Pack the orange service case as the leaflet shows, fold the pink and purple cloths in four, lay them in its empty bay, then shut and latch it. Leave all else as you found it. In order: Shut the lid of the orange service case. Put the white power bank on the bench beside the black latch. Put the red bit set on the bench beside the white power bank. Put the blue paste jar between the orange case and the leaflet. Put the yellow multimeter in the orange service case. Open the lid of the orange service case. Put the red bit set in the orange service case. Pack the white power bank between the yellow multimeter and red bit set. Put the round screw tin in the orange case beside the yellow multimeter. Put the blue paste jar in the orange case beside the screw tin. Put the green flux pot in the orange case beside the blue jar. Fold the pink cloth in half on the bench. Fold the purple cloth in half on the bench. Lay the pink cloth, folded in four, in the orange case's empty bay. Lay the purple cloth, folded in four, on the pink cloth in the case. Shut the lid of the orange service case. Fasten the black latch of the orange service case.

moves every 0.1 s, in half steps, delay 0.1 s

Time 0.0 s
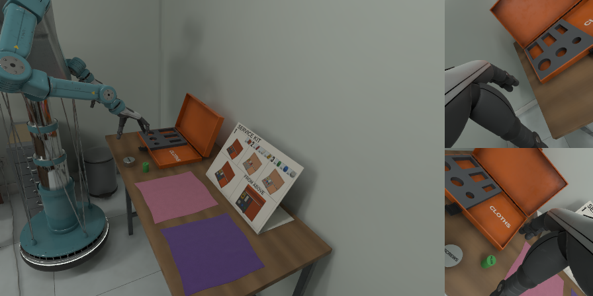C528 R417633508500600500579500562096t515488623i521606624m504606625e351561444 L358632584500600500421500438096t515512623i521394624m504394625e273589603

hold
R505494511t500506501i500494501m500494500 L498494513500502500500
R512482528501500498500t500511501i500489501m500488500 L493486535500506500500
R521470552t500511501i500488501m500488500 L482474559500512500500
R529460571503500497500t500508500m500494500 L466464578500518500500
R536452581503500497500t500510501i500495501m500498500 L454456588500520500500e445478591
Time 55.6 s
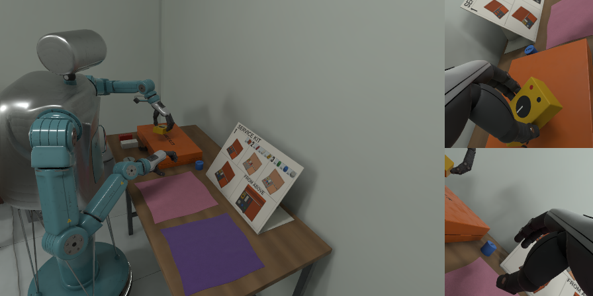C528 R459657490542575552547433558060t515510624i521584625m504584625e404663387 L438649569500600500405500532050t514487625i521422625m504422625e348614600

B497513508
B494526516
B491538523
B488548529
B486554533
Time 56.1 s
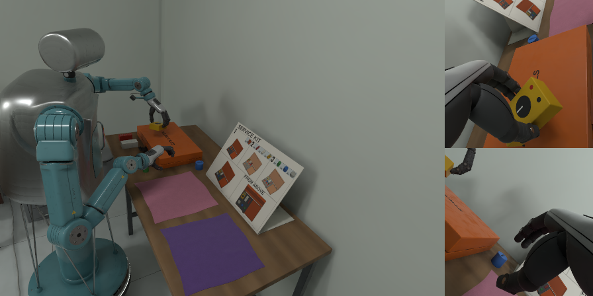C528 R453657503539575554545433560060t515510624i521584625m504584625e402663398 L428649581500600500404500528050t514487625i521422625m504422625e337614609

Lt503466492 B484558536
B484559537
B485557535
B486553532
B488546528
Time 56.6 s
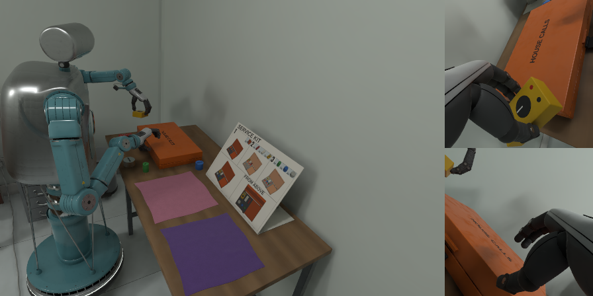C528 R429657544532575558536433565060t515510624i521584625m504584625e393663432 L394649617500600500401500515050t515487625i521422625m504422625e300614632

B491536523
B494524516
B497512508
hold
hold
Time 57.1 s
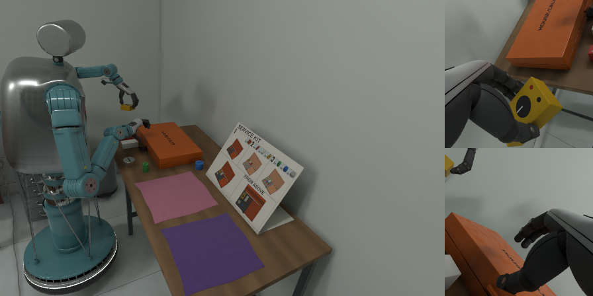C528 R413657565528575561531434568060t515510624i521584625m504584625e386663451 L372649635500600500400500507050t515487625i521422625m504422625e278614643

hold
hold
hold
hold
R502502499
R504512499
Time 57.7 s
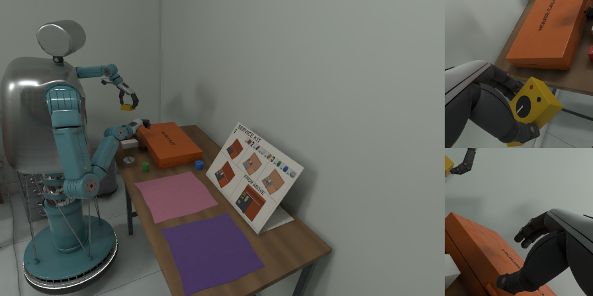C528 R414657564527575561531433568060t515510624i521584625m504584625e386663450 L373649635500600500400500507050t515487625i521422625m504422625e278614643

R508524500
R511534501 Lt504466492
R512538505
R510536506
R507528504
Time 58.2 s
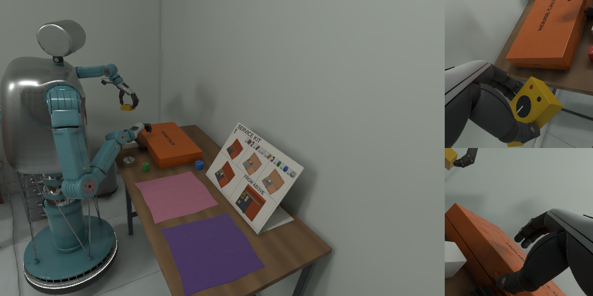C528 R416664565527575561531433568060t515510624i521584625m504584625e385662449 L373649635500600500400500507050t516487625i521422625m504422625e278614643

R505516503
R502506501
hold
hold
R505502503
R512504507
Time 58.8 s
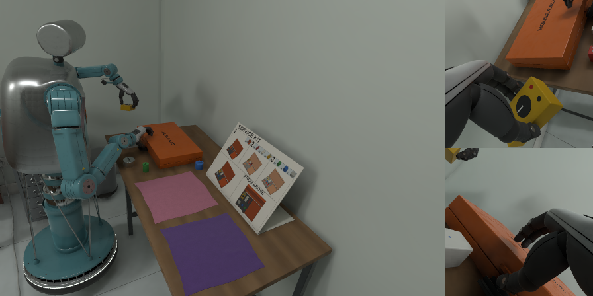C528 R417668565527575561531433568060t515510624i521584625m504584625e385663449 L373649635500600500400500507050t516487625i521422625m504422625e278614643

R517504510
R517502510
R513496509
R510490507
R508482506
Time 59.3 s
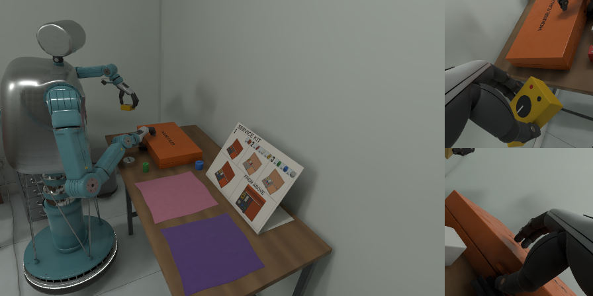C528 R420669567527575561531434568063t516506624i521584625m504584625e388663451 L373649635500600500400500507050t516487625i521422625m504422625e278614643

R507476504501500498500t498506500
R507470504t497508500
R510464506500502500500t496510500
R512456507498506501500t496511500
R517448508498510499500t495512500 Lt502466492
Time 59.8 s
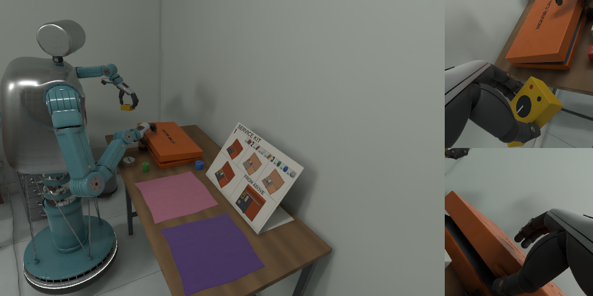C528 R421662568527575560532434568066t517503624i521584625m504584625e391662453 L373649635500600500400500507050t516487625i521422625m504422625e278614643

R524440510498514499500t495513500
R529434515498518501500t495514500
R536430517498522501500t494516500
R541428520496524499500t494516500e528496585
R546430524492524502500t494516499e557478590
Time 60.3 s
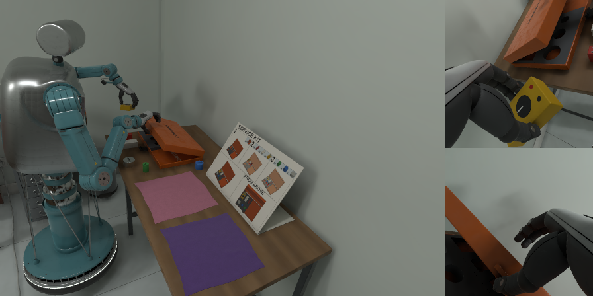C528 R426647570533577554542436565064t517505624i521584625m504584625e394664467 L373649635500600500400500507050t516487625i521422625m504422625e278614643

R554436528491524505500t495514499e580460590
R561444532490524507500e588444583
R562446534488524510500e586430575
R559446531489524512500t499503500e580420569
R559452531491524511500t501500500e571416559
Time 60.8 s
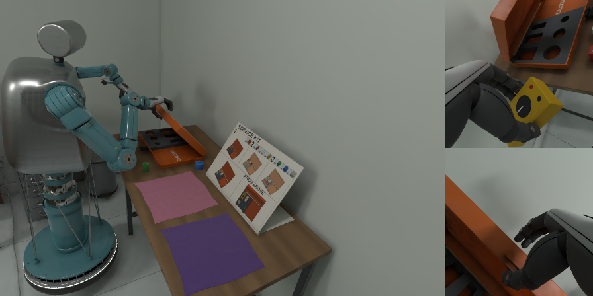C528 R440630577539584539560445559051t512518624i521584625m504584625e413652490 L373649635500600500400500507050t516487625i521422625m504422625e278614643

R564458534491522511500t501498500e562414551
R566462535491520513500t501496500e556410542 Lt501466492
R569468537491516513500t501496500e547410534
R571474538491514513500t502496500e531420535
R572480540491508513500t502497500
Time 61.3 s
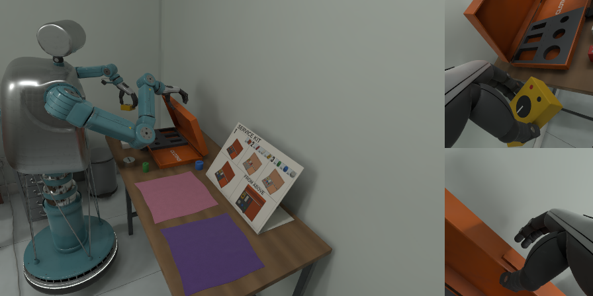C528 R457620586534591523576459550055t513514624i521584625m504584625e429629503 L373649635500600500400500507050t515487625i521422625m504422625e278614643

R570488540491504513500t501497500
R568494541493502512500
R565498540494500510500
R560502535496498507500
R552506531497498505500e497448526
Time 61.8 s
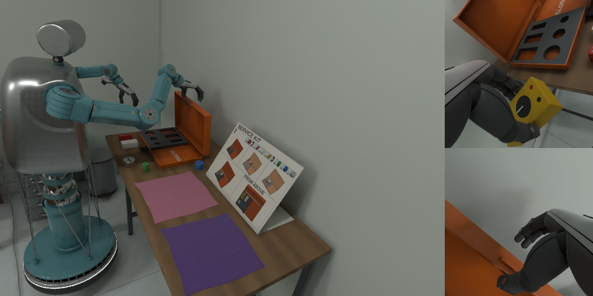C528 R475617596524596514583472549060t515509624i521584625m504584625e430613515 L373649635500600500400500507050t515487625i521422625m504422625e278614643

R548508530497500505500e494442524
R543504527e491440527
R531484520499498502500e490440522
R518460512500498500500e490440517
R507450502e496450507
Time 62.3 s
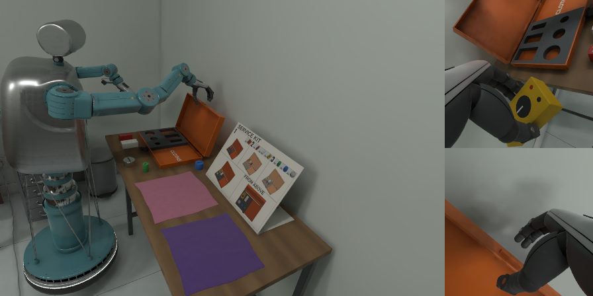C528 R487616603519597511584478550060t515509624i521584625m504584625e428597522 L373649635500600500400500507050t515487625i521422625m504422625e278614643

R500452500e497458503
R499474498
R500490500
hold
hold
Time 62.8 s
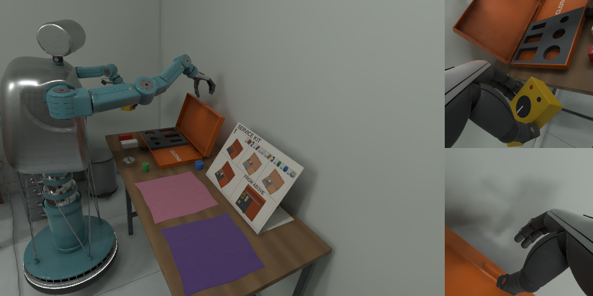C528 R488607604520597512584477550060t515509624i521584625m504584625e427588523 L373649635500600500400500507050t515487625i521422625m504422625e278614643

R493508481498496501500 L515502496501508498500
R485520456497492503500e550538436 L535506490501516498500
R480534429497490503500e563552407 L558508484503524495500
R471544413495486504500e554566399 L571510478505530495500
R465546406493484504500e540570399 L576510476507534494500
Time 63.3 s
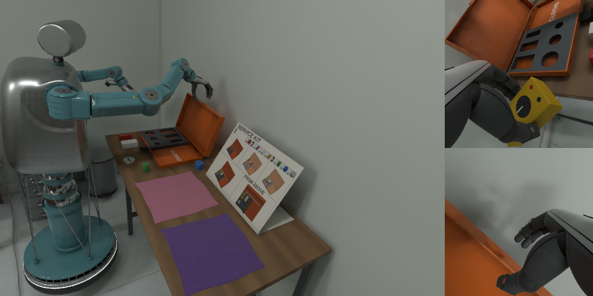C528 R484612593518598511581479555060t515509624i521584625m504584625e435595511 L382651633503600501402503521050t515487625i521422625m504422625e286620644

R466544404493484506500 L578510476507534494500
R466544404493484506500 L578510476507534494500
R466544404493482506500 L578512476507534494500
R466544404493482506500 L576512476509534493500
R466544404493484506500 L576512476509534493500
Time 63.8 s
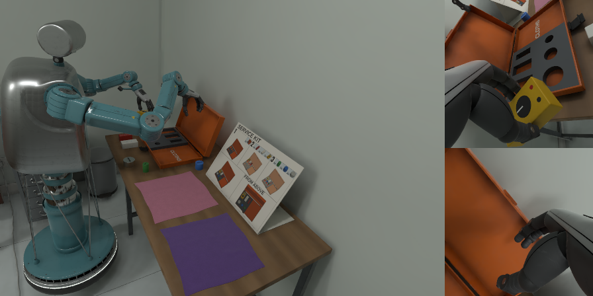C528 R475624568513599508572485568060t515509624i521584625m504584625e443611485 L403654626509599505414505551050t515487625i521422625m504422625e310631642

R466544404493484506500 L576510476509534493500
R466544404493484506500 L576510476509534495500
R466544404495484505500 L576512476509534495500
R469544405495482505500 L577514478509534495500
R467544405495482505500 L573522479509532495500
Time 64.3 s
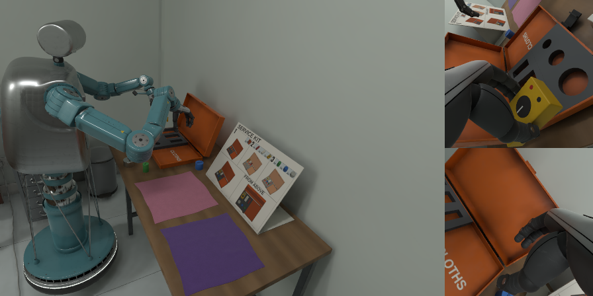C528 R466636542508600505561491578060t515509624i521584625m504584625e439618457 L424658620515598509435503576050t515487625i521422625m504422625e333632637

R466544404495484505500 L563532482509528495500
R466542404495484505500e450468391 L540540487508516498500
R467542405496484507500e446452397 L515542496504506499500
R467542407496484507500e441440402 L502528499
R468542411495484505500e443426416 L500512500
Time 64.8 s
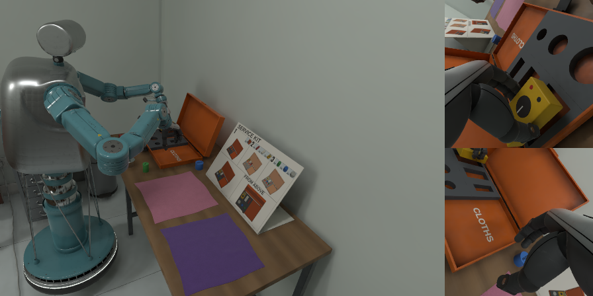C528 R457647517503600502549496587060t515509624i521584625m504584625e427613428 L435667617519598511449500586050t515487625i521422625m504422625e347631630

R475534426497488505500
R483524447497492505500
R492512471
R497504490 Lt503466492
R499502498500498500500 L500500500
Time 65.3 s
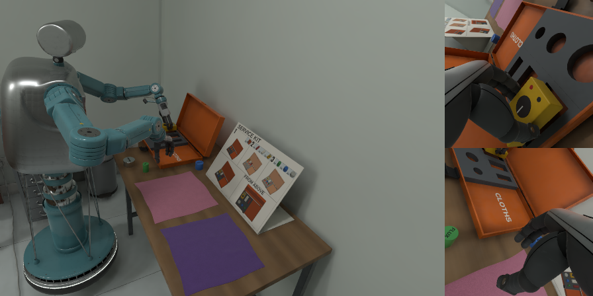C528 R452654502500600500542500591060t515509624i521584625m504584625e416597414 L435668617519597511449500586050t515487625i521422625m504422625e347632629

R500500500
hold
L500500500
L500506500500502500500
L502514499
L502520499
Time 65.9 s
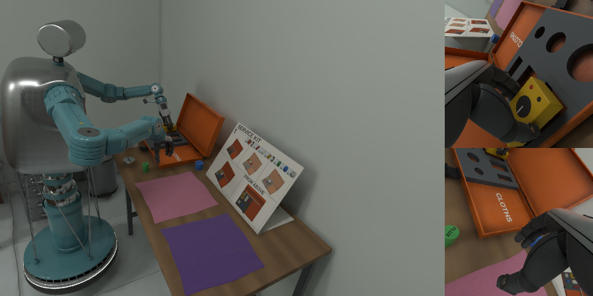C528 R452654502500600500541500591060t515509624i521584625m504584625e416597413 L435669617519597511449500586050t515487625i521422625m504422625e347632629

L500520500
L498514501
hold
hold
hold
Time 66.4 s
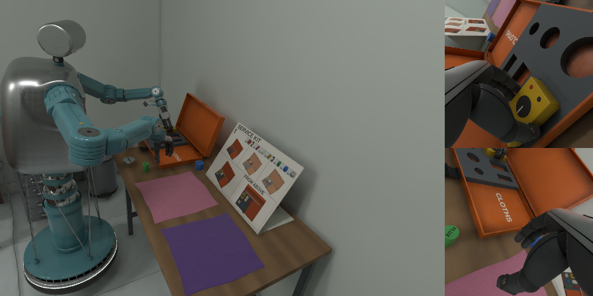C528 R452654502500600500541500591060t515509624i521584625m504584625e416597413 L435672617519597511449500586050t515487625i521422625m504422625e347633628

hold
Lt502474495i499517497m500510498
Lt501491499i500506499m500503499
Lt500501500i500499500m500499500
Lt500501500i500499500
Lt500501500i500498500m500498500
Lt500501500i500498500m500498500
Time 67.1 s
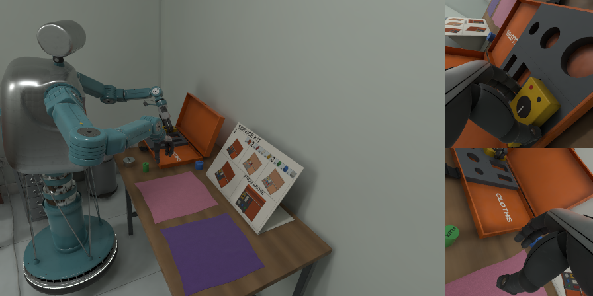C528 R452654502500600500541500591060t515509624i521584625m504584625e416597413 L435672617519597511449500586054t515490625i521420625m504420626e347633628

Lt500505500i500494500m500495500
Lt500507500i500492500m500493500
Lt500504500i500495500m500495500
Lt500501500
L500496500t500499500
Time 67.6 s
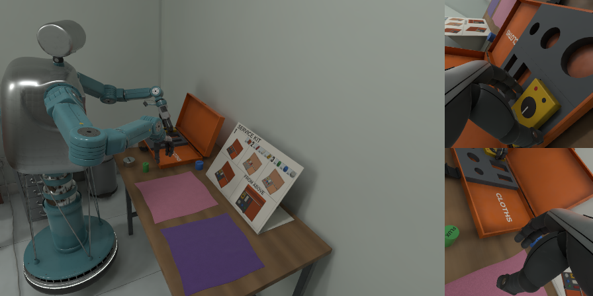C528 R452654502500600500541500591060t515509624i521584625m504584625e416597413 L435672617519597511449500586067t515495625i521413625m504413625e347633628

L500478500
L495456497t500499500
L473440487499500502500
L449440473495500505500
L426462461494500510500
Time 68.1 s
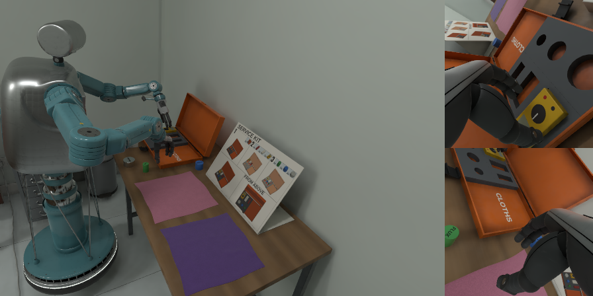C528 R452654502500600500541500591060t515509624i521584625m504584625e416597413 L432662615518598511449500586066t515494625i521413625m504413625e346631631

L414488452494500510500
L409500449494502510500
L409502449493502512500
L409502449493500512500
L409504449493500512500
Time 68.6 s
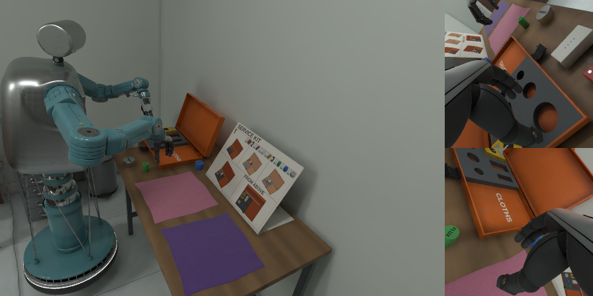C528 R452654502500600500541500591060t515509624i521584625m504584625e416597413 L408659602510599506449500586066t515494625i521413625m504413625e331635636

L407504450493500510500
L412502452493500510500
L428502460494500510500
L450502471496502507500
L475500484
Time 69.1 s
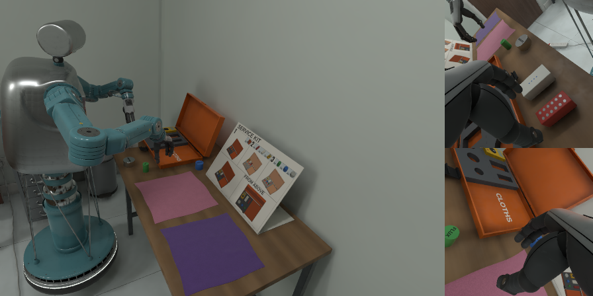C528 R452654502500600500541500591060t515509624i521584625m504584625e416597413 L386660590501600501449500586066t515494625i521413625m504413625e316637638

L493500496499500502500
hold
L500500500
L500500500t500498500i500504500m500503500
L498508499t500493500i500509500m500508500
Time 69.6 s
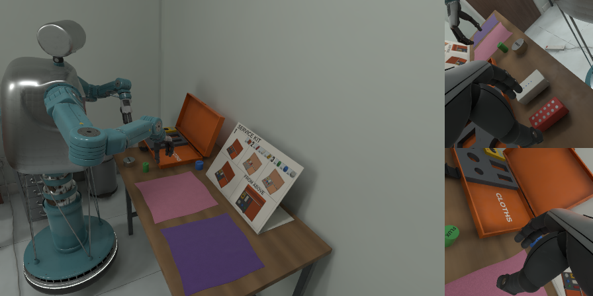C528 R452654502500600500541500591060t515509624i521584625m504584625e416597413 L384660589500600500449500586066t515494625i521413625m504413625e314637638

L495516495t500489500i500506500m500505500
L494520493500498500500i500505500m500505500
L494522493t500497500i500504500m500505500
L494526493500498500500t500501500i500501500m500501500
L494530493t500493499i500506500m500503499
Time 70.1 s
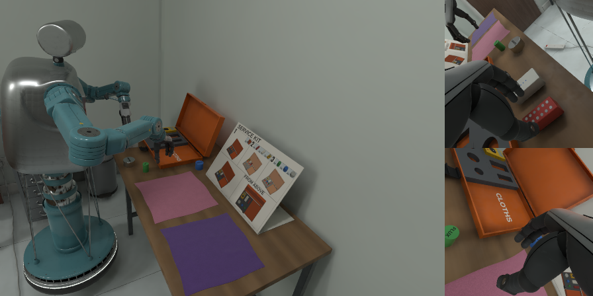C528 R452654502500600500541500591060t515509624i521584625m504584625e416597413 L383664587500600500449500586047t516484625i521422625m504422626e312639637

L496534495t500499500i500501500m500501500
L497536497t500494499i500504499m500504499
L499536498t500502500i500499500m500501500
L500532500
L500520500
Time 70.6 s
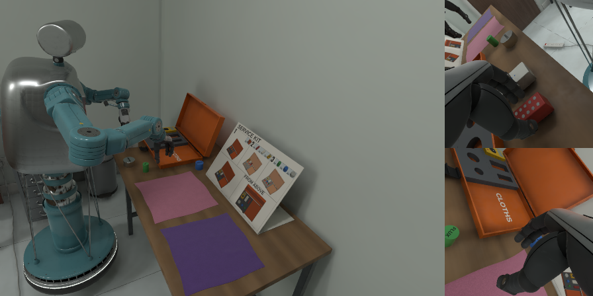C528 R452654502500600500541500591060t515509624i521584625m504584625e416597413 L382673586500600500448500586041t516481624i521425625m504425625e308641635

hold
Lm500499500
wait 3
Lt500495500i500504500m500505500
hold
Li500504500
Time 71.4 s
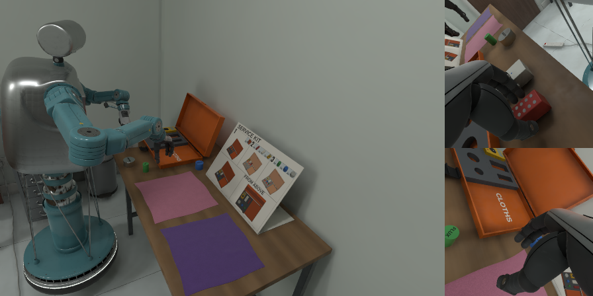C528 R452654502500600500541500591060t515509624i521584625m504584625e416597413 L382675586500600500448500586040t516481624i521426625m504426625e308642634

Lt500496500i500504500m500505500
Lt500496500i500504500
Li500504500m500504500
Lt499496500i500504500m500505500
Lt499496500i500504500
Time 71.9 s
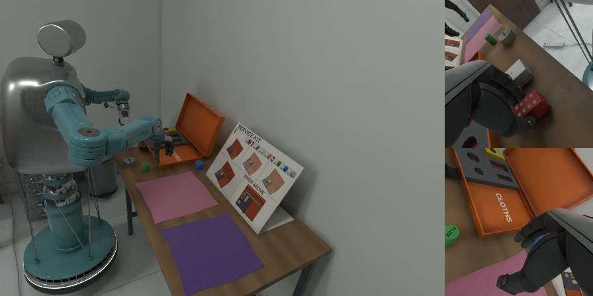C528 R452654502500600500541500591060t515509624i521584625m504584625e416597413 L382675586500600500448500586028t516475624i521432625m504433625e308642634

Lt500496500i500504500m500505500
Lt500501500i500505500m500499500
Lt501489497i500506498m500503499
Lt502476492i500513495m500507497
Lt504467487i499518493m500511496
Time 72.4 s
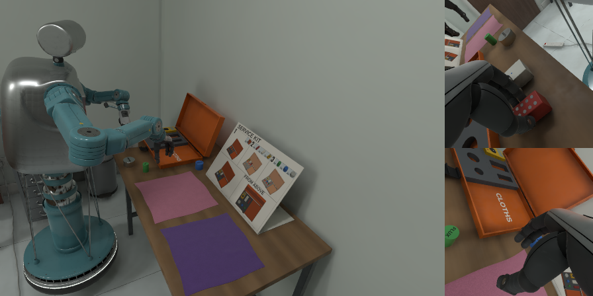C528 R452654502500600500541500591060t515509624i521584625m504584625e416597413 L382675586500600500448500586022t515473624i521436625m504435625e308642634

Lt503469488
L500488500i499519493m501511496
L500466500i499520492
L509440502
L523420502
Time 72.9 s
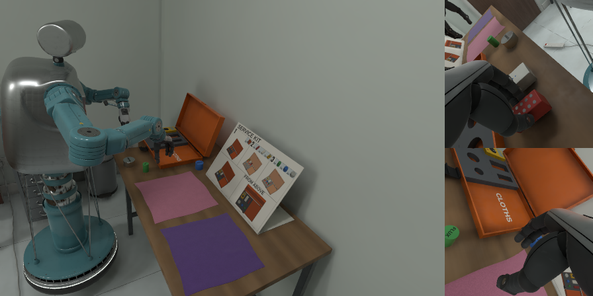C528 R452654502500600500541500591060t515509624i521584625m504584625e416597413 L382670587500600500448500586020t515471624i521436625m505436625e309641635

L548428501
L579458500
L600484501
L606496501
L607498503
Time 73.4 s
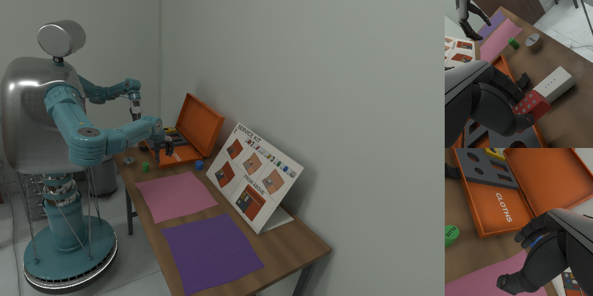C528 R452654502500600500541500591060t515509624i521584625m504584625e416597413 L401658587499600500448500586020t515471624i520436625m505436625e328638634

L607500503499500498500
L607500503
L609500502
L609500502
L609502502
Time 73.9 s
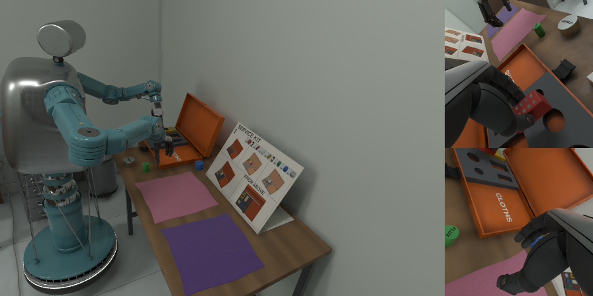C528 R452654502500600500541500591060t515509624i521584625m504584625e416597414 L429658587499600499449500586020t515471624i520436625m505436625e352632625

L603506504501500498500
L590514503
L571526503501500498500
L540540503
L515540502
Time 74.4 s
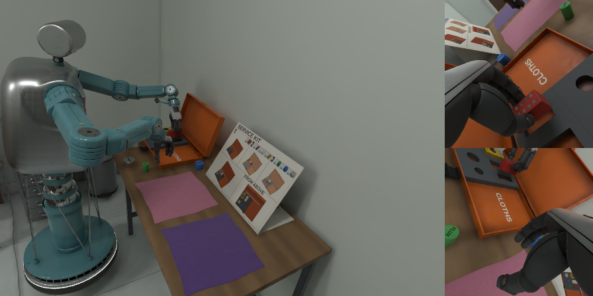C528 R452654502500600500541500591060t515509624i521584625m504584625e416597414 L452662587499600499449500586020t515471624i520436625m505436625e372619610

L505528503
hold
L500502500
hold
hold
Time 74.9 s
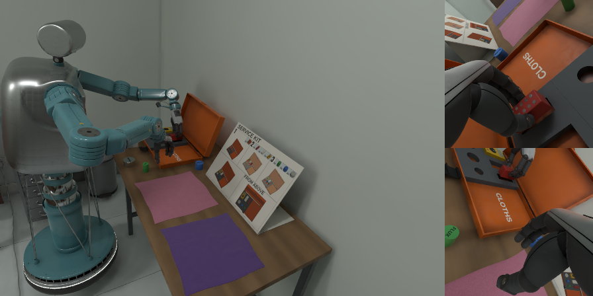C528 R452654502500600500541500591060t515509624i521584625m504584625e416597413 L453667588500600500449500586020t515471624i520436625m505436625e373619607

hold
L502506499500502500500
L502512499500504500500
L502518499e506490492
L502520499e505492495
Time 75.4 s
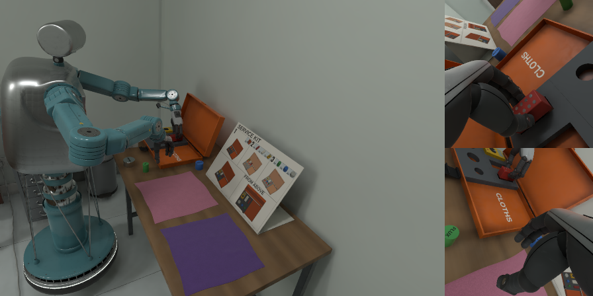C528 R452654502500600500541500591060t515509624i521584625m504584625e416597413 L453668588500600500451500587020t515471624i520436625m505436625e374619606

L501520502e503496497
L500520500e503500497
L501512502
L500504500
hold
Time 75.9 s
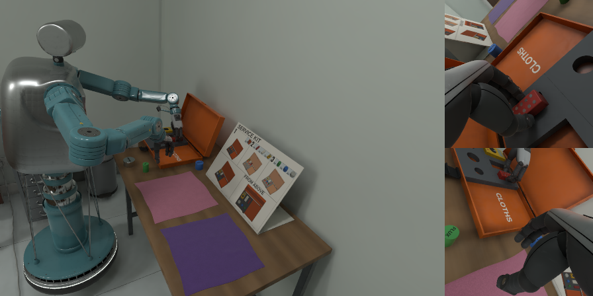C528 R452654502500600500541500591060t515509624i521584625m504584625e416597414 L453673588500600500451500587020t515471624i520436625m505436625e375617605

Li500519493m500511495
R499500502t500498500i500502500m500502500 Lt502477492i500515495m500509496
R486502516500494500500 L500500500t500492498i500505499m500503499
R471504535500486500500m500502500 L500502500t500501500i500499500m500499500
R452506557500478500500 Lt500501500m500499500
R440506573500472500500 Lt500501500i499498500m500498500
R435508579500468500500 Lt500502500i499498500m500498500
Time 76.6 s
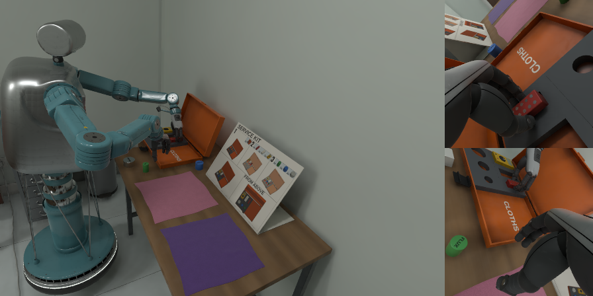C528 R444655511500600500530500596063t515508624i521586625m504586625e421607420 L453673588500600500451500587024t515473624i520434625m504434625e375618604

R434508581500468500500 Lt500505500i500495500m500495500
R434506581500468500500 Lt500505500i501494500
R431506580500468500500 L500496500t500503500
R433508579500468500500 L500476500e496490516
R433508579500468500500 L497452503i501501500
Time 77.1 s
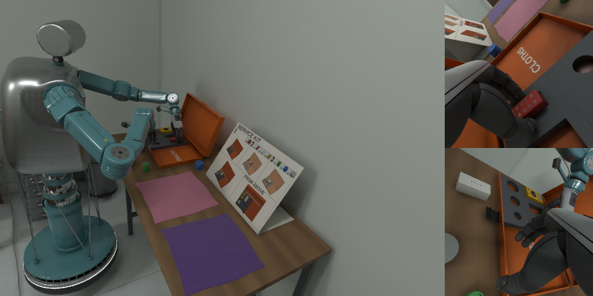C528 R428656531500600500503500600063t515508624i521586625m504586625e429622436 L453673588500600500451500587034t515478624i520428625m504429625e375617605

R436506576500470500500 L479438514500492500500
R439506571500472500500 L457436525500486500500i500501500
R440506573501470502500 L436454537498478501500
R436508576502468501500 L418476546498472501500
R435508579502468499500 L407492553500470500500
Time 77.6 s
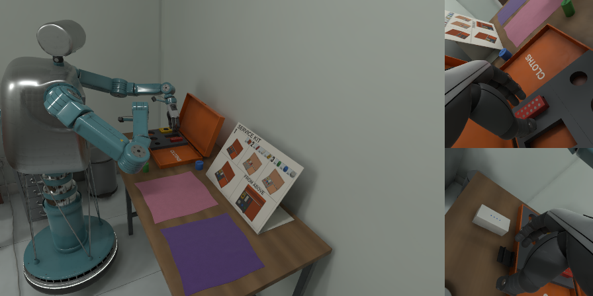C528 R411658551500600500475500597063t515508624i521586625m504586625e433633462 L445659593500600500442500582034t515478624i521429625m504429625e364619621

R433506579500470500500 L405494554500468500500
R444506566500474500500 L407492552498468501500
R460504549500480500500 L407492552498468501500
R477502527502488499500 L407494552499468502500
R491500511 L407494553499468502500
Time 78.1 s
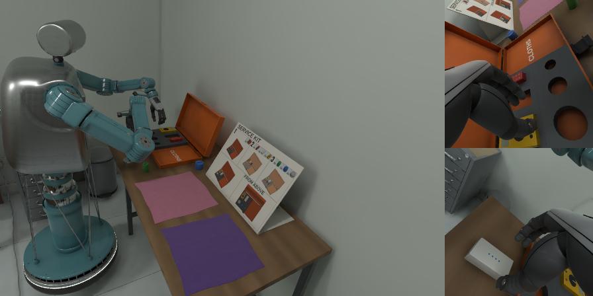C528 R396660569500600499451501587063t515508624i521586625m504586625e431635486 L420657607501600500421500561034t515478624i521429625m504429625e335626640

L407494553500470500500
L407494553500470500500
L407496553501468502500
L408496555499468502500
L408494555498468501500
